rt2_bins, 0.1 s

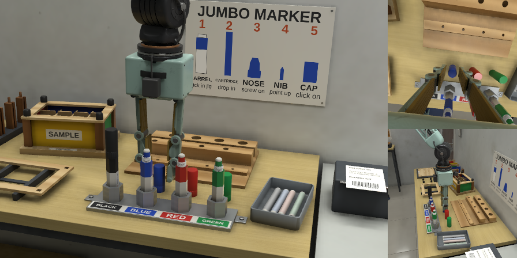R 832 -272 54, -1 0 -100, -1 -100 0, 40. Camera -163 -594 508, 92 23 -33, 25 -97 2

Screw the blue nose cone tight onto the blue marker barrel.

0 128 128 122 128 128 128 196
